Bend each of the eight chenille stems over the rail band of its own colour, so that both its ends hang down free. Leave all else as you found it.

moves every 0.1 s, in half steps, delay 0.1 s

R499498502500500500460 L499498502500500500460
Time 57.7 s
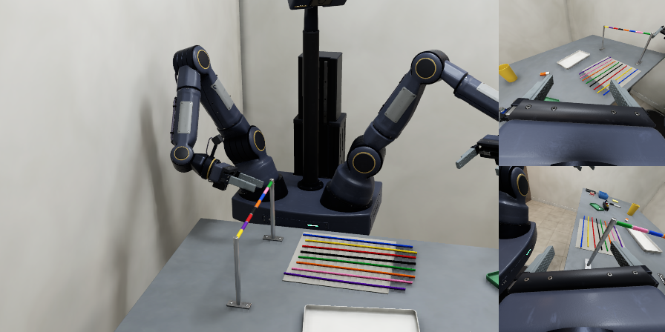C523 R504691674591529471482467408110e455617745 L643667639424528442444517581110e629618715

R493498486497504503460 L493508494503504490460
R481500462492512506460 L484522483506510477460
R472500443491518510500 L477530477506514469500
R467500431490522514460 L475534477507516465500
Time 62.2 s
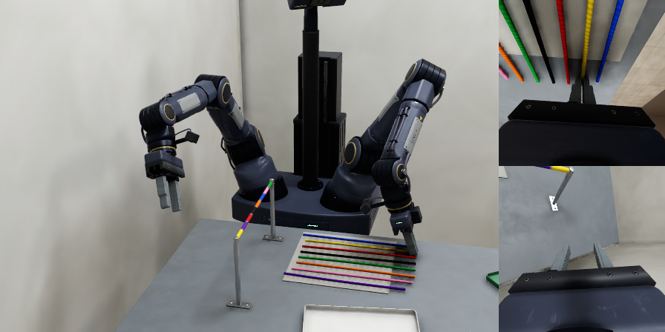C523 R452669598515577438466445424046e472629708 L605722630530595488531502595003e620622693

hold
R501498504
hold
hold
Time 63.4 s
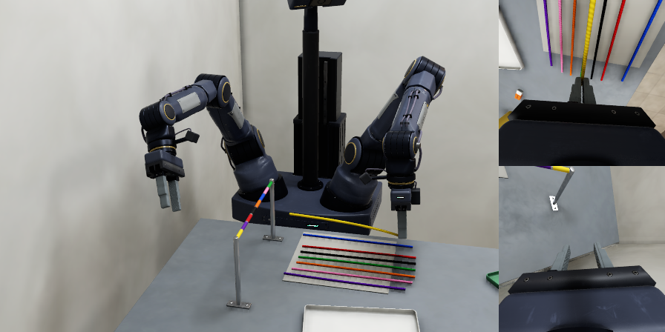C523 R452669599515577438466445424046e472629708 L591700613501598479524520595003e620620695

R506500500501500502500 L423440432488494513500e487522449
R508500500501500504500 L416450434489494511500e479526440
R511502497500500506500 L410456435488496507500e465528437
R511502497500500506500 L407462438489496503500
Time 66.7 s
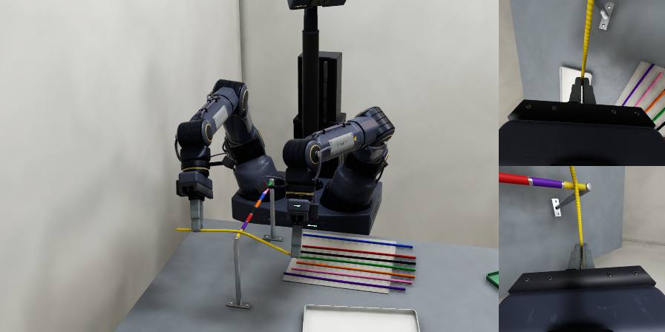C523 R467681591505580441473444422003e485632701 L522691575487591460509541591003e579644659

R511536499489500462500 L477538508510500534500
R515536498490500460500e456512501 L475536510510500534500
R517532498489500462500e457516499 L472534511510500534500
R521532497487500461500e453518498 L470532513509500536500
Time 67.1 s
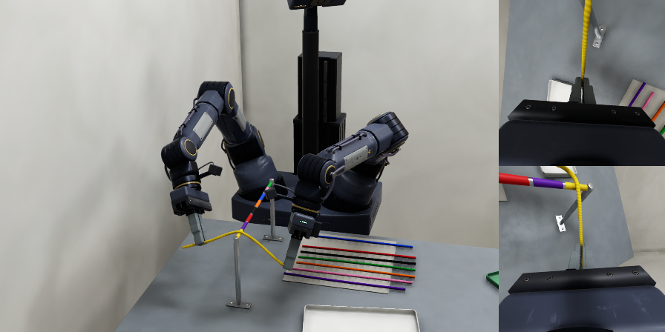C523 R470689590526571435457448426003e476633703 L517699577466588466500536593003e588646657

R524528496487500461500 L468530512509500536500
R526526495489500462500 L466526512510500534500
R528524495489498462500 L464524511510500534500
R529520493487498461500 L463520513508502533500
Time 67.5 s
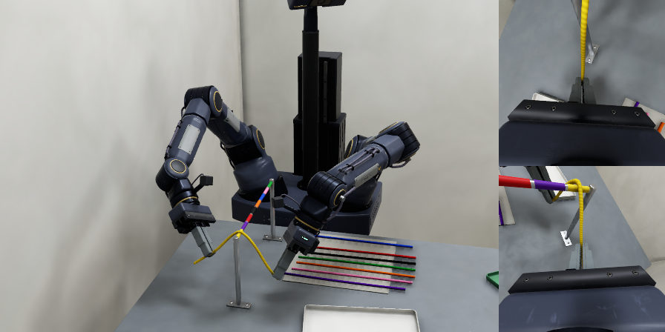C523 R475696588543556429444455430003e466636703 L510706579445579472492528596003e595652654

R531518494487500461500 L463518513508502533500
R533514494487500461500 L461514513510500534500
R535512495489500462500 L459510514510500534500e521560483
R533508492489500462500 L459508514509500536500
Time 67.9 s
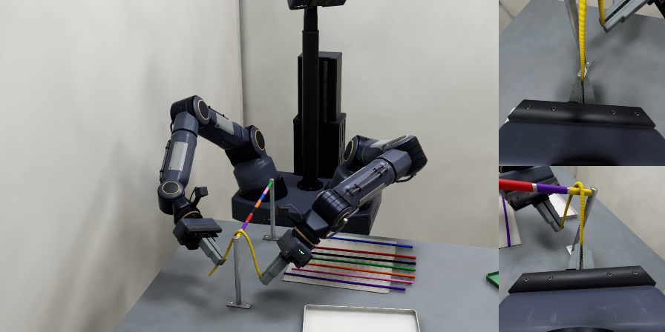C523 R481699587556536426433467433003e456644702 L502710581428566477486519597003e599661651

R535506493489500462500 L461504513510500534500
R533502492487500461500 L459502514510500534500
R526498495488500466500 L468500512507500529500
R495496503498500493500 L515494498501500504500
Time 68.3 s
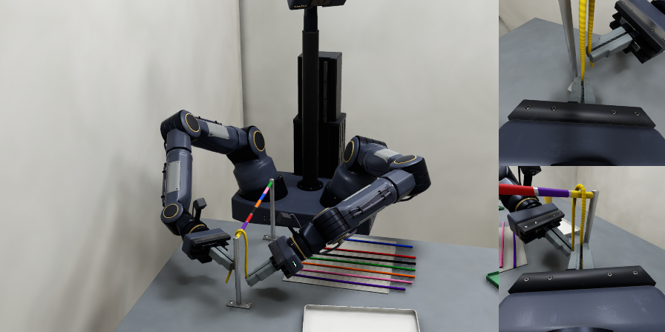C523 R488701585563514423426481436003e449655699 L494711584414548481483508598003e602673647

R468494512506500518518 L560490485494500482518
R470490513505498520500 L556488486493500480500
L524496496
R498502501501500502500
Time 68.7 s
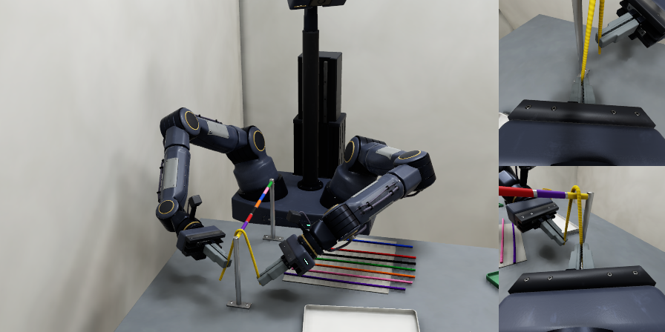C523 R484700586562519424428477435003e448653701 L502709581418553480484512598003e606670648

hold
hold
hold
hold
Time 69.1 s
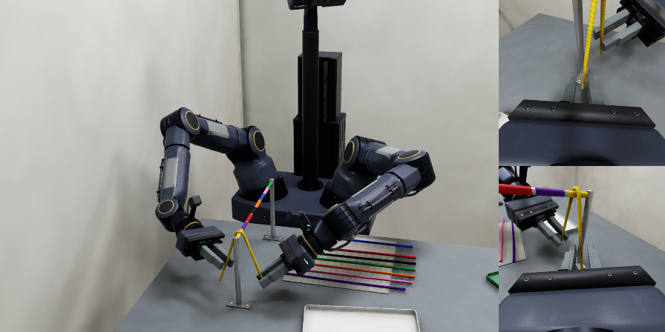C523 R484700586562519424428477435021e449653701 L502710581418554480484512598021e606670649

hold
hold
L499500502
hold
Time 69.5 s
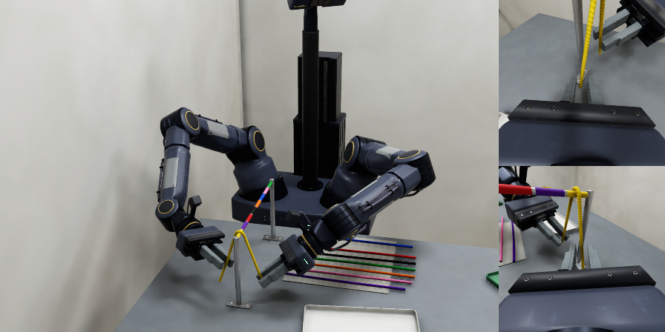C523 R484700586562519424428477435021e449653701 L502710581418554480484512598021e606670649

hold
L499498502
hold
hold
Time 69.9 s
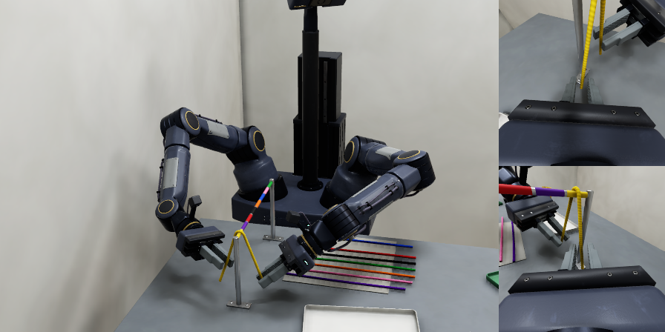C523 R484700586562519424428477435021e449653701 L502710581418554480484512598021e605670648

hold
R483488524503502513500 L531488508500502485500
R465480545503502526500 L560478514500506469500
R462472550502506532500 L574470516500506463500e505440522
R467482539501508533500 L575478512500506461500
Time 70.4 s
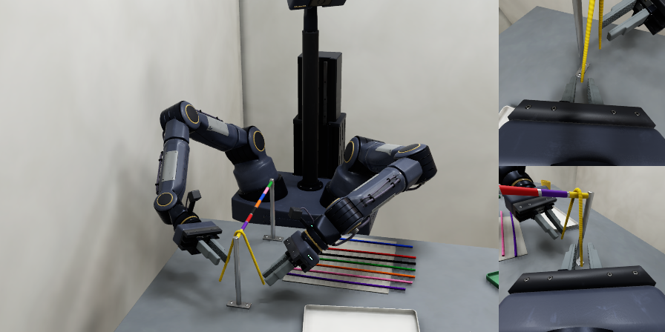C523 R480698590559526424429472435021e449647705 L507708582423562481487513598021e606664651

R477484525499510533500 L575484507500506461500
R480486520498512532500 L575482507500506461500
R483486516496512532500 L577484506500506461500
R484488512496512532524 L575486506502506461500
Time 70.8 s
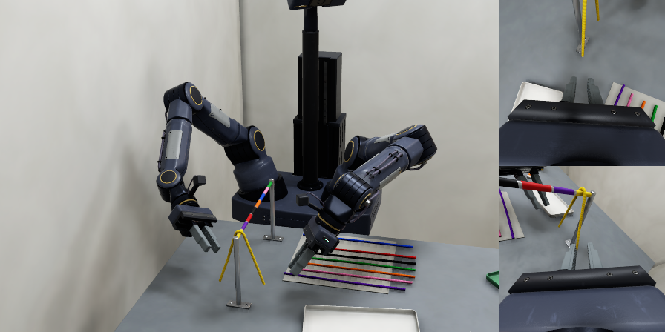C523 R475695596546538420433455441021e451636713 L523704584443580484495516599021e606653655

R485488510496514532500 L579490505502506461500
R487486511496514530500 L579492507500506461500e491482510
R484480512500512531500 L585494508500506461500
R480476513506508533500 L587496509500506463500
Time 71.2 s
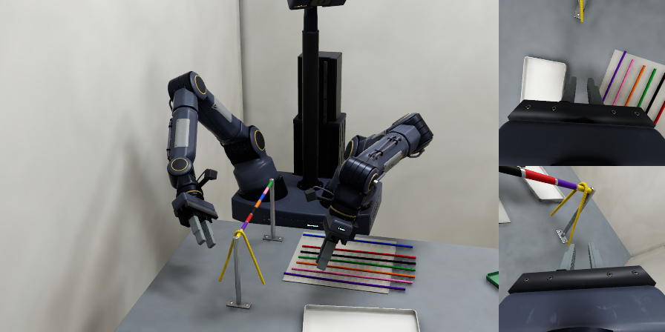C523 R471692598529544415440439448032e454630718 L540702585466593486504516599021e604648658

R475464516513504528500 L593500508500508463500
R470454519521500522500 L594504511500508461500
R470452519527496514500 L594506511500508461500
R468454518533494507500 L596510511500508463500e512490509
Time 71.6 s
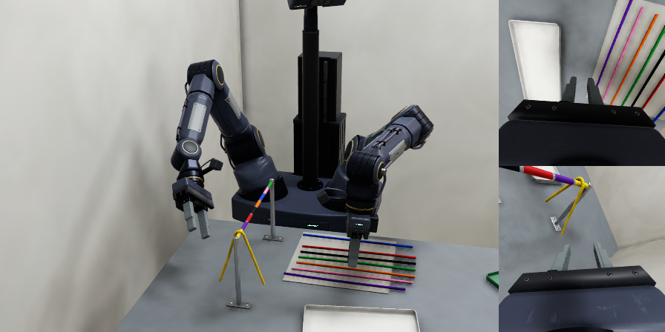C523 R466686601517556419451433444045e470621720 L559702586492599487513514598021e604643661

R466454520534492505500 L596518511500510463500e514494508
R467452522534490505500 L591528510500510463500e511496507
R462448525531486508500 L580542511502508463500e502500501
R460450525527484509500 L566550509501506465500e498506493
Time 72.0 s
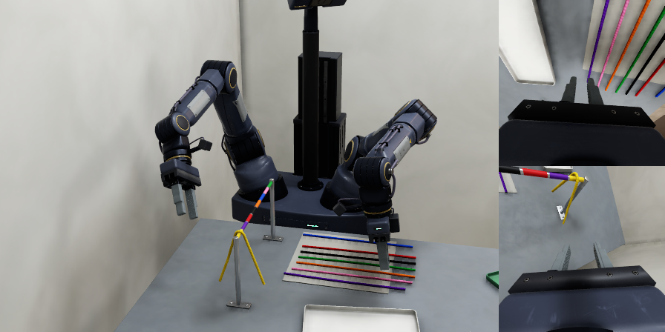C523 R460676605518574435458446427045e477622716 L578706587517597486523510597021e607641664

R473466518517490507500 L538536506500504477500
L514512504
L501498502
R501498502
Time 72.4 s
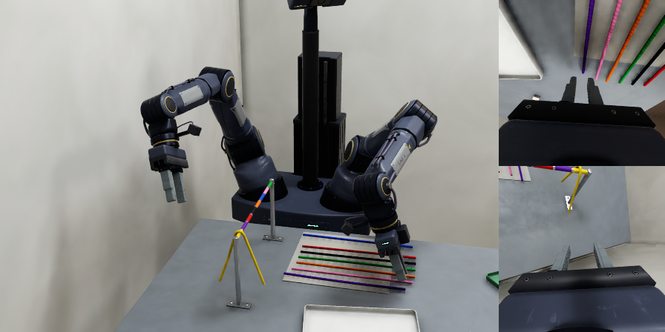C523 R454669608518582446466454418045e475625712 L587713588533593486527505596021e607641663

hold
hold
L499522502
R500498500 L499542502
L499544502
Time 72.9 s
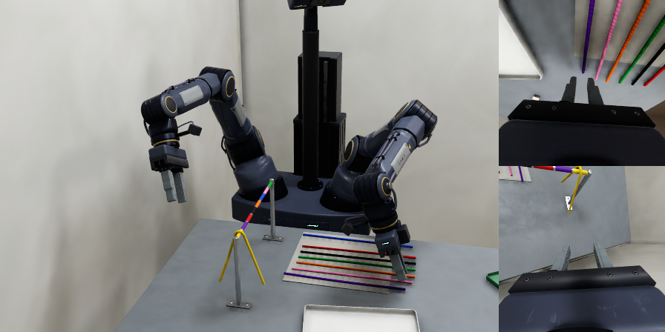C523 R455669608519582446466454418045e475625712 L587715588533593485527506596021e607642663

L499528502500500500479
L499516502
L499506502
hold
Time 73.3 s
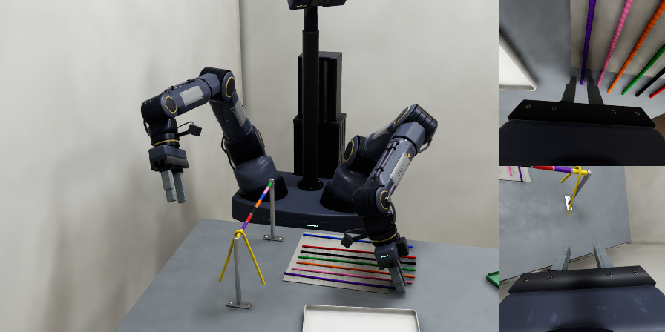C523 R455669608519582446466454418045e475625711 L587722588533593486527505596021e607644661

hold
hold
hold
hold
L494466498497500512500
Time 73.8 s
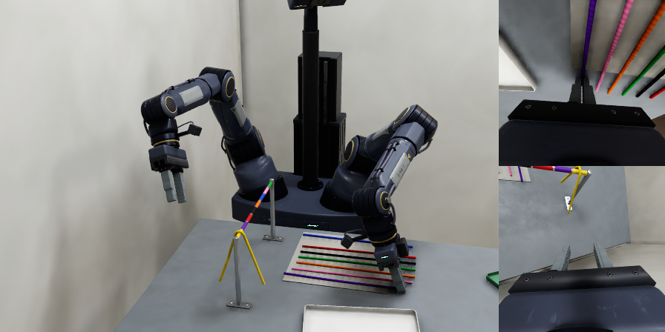C523 R455669608519582446466454418045e475625711 L587722588533593486527505596003e607644661

L485430494494500521500
L474404489493498527500e517480521
L464404486493498527500e509486515
L455400484491498525500e497486512
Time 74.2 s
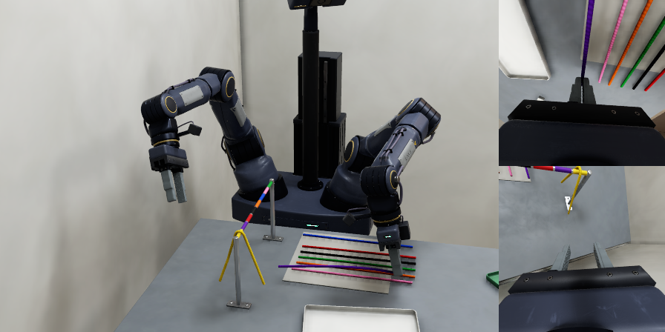C523 R455669608519582446466454418045e475625711 L583708586519597483525513596003e610640664

R502500501 L444398485490498522500e483486508
R506500500501498504500 L431410488489498518500e473492499
R509502498500498506500 L420422489488498515500
R513502497502500509500 L408440494489498510500
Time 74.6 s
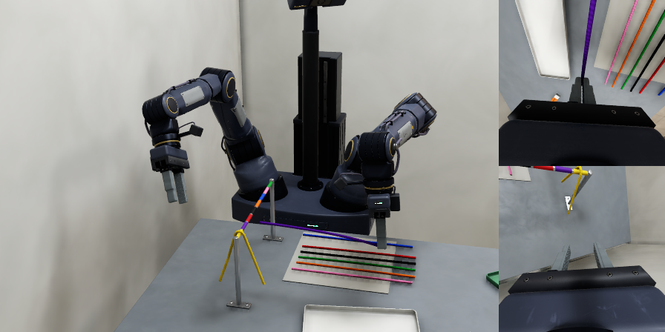C523 R456669607518583447467454418045e476626711 L571688583504597476521523595003e608637666

R516504496504500509500 L400454496489496503500
R522506494503500511500 L391468498488496499500
R523510492505500514500 L392482500488498497500
R530510487506500518500 L395494505491500495500
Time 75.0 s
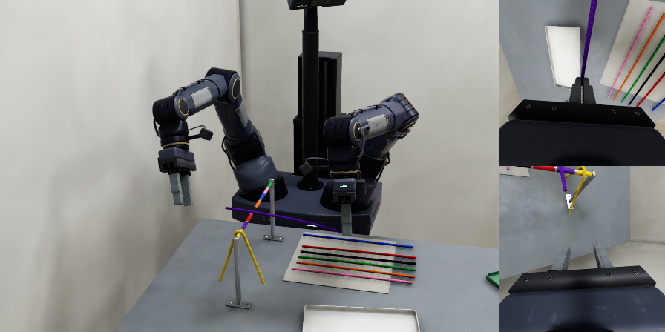C523 R459671606512585448470453417045e480626710 L550680582503595468518531593003e595637664

R537512485506500522500 L401504507491500494500
R544516481507500529500 L415518508491498494500e437520487
R544516481506500531460 L433524511493498494500
R530512487505500522460 L463520509497500497500
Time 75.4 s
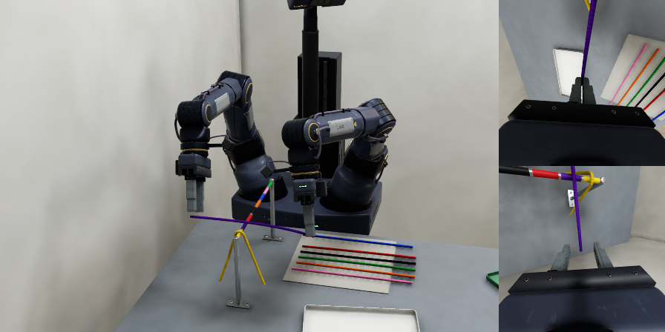C523 R467674602496588453479453414045e488628706 L530682584507593463519535592003e580639662

R514504495502502509460 L486508505
R502500501501502502500
R501500502500500500465 L501500502
hold
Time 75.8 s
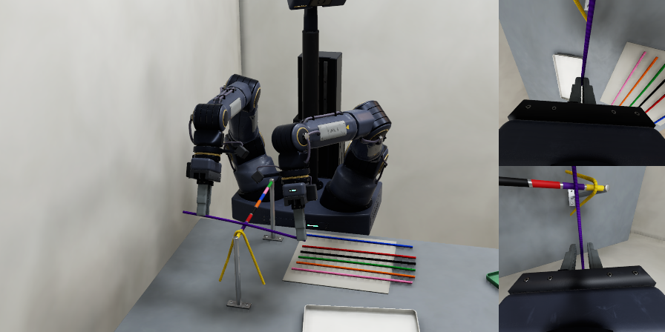C523 R470675600490589455481454413014e494630703 L527684584508592462519536591003e577640662

hold
hold
hold
R499514502495500486500 L495518505503500513500
R501532502491500471500 L488536505507500527500
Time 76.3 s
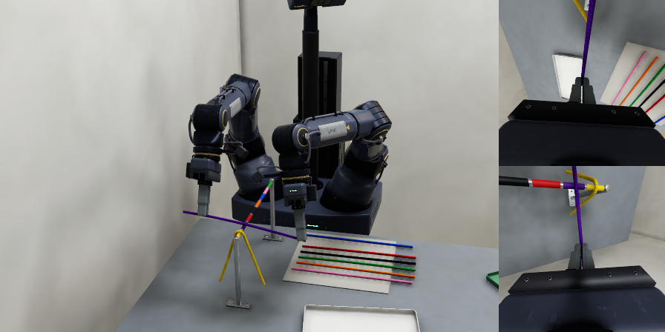C523 R470675600490588454481453414003e494630703 L527684584508592462519536591003e577640662

R501542502489500462500 L484546506509500536500
R506538502490500460500 L481544507509500536500
R508536500490500460500 L479540509509500536500
R511536499488500460500 L477540510511502536500
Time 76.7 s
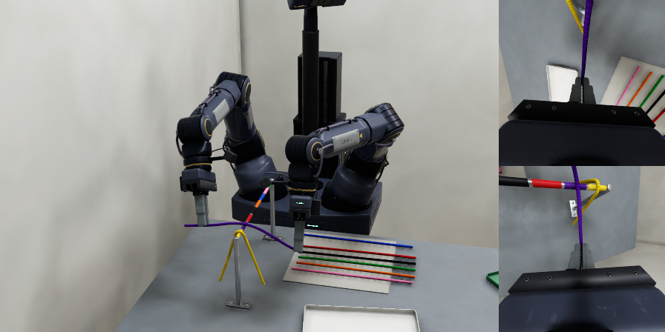C523 R470683600510585449470453417003e486628706 L524693585488594468512534593003e586642660

R515536498487500461500 L473536509511502536500
R519532499489500464500 L470534511510500534500
R521530497489500462500 L468532512510500534500e536536483
R522528495488498460500 L466530512509500536500e536542481
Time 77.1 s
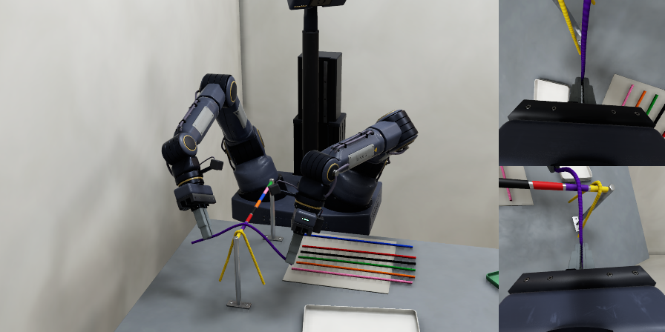C523 R473690599532575442458457420003e476629707 L519701587465590475504528596003e595646657

R524528494487498461500 L466526512509500536500
R526524495489500462500 L463524513510500534500
R530520496489500462500 L461520513509500536500
R531518494489500462500 L461516513509500536500
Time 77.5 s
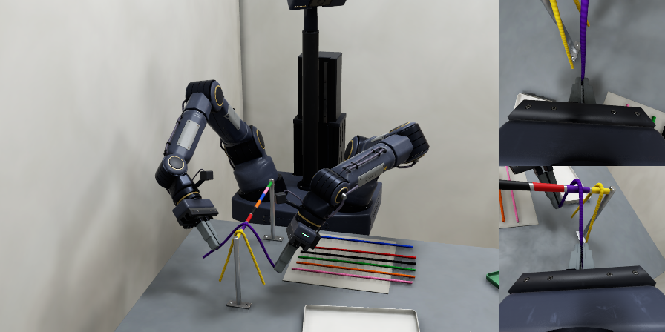C523 R478696598551558437447464424003e466634706 L511707589444580481498521598003e602654654

R533514492487500461500 L460514512509500536500
R533512494487500461500 L459510514508500533500
R533508494489500462500 L459508514508500533500
R533506492489500462500 L457504515509500536500e515572483
